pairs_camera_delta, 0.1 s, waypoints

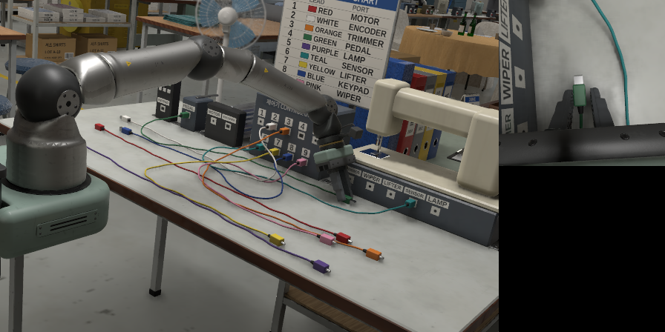R 239 74 1596, 25 97 -2, -67 15 -72, 22. Base. Camera 1364, 14 -94 -32

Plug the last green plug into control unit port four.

position x=+0 y=-1 z=-1 rotation rx=+0.4 ry=+0.2 rz=-0.2 grip=-22 | base forward=+0 left=+0 turn_left=+0.0
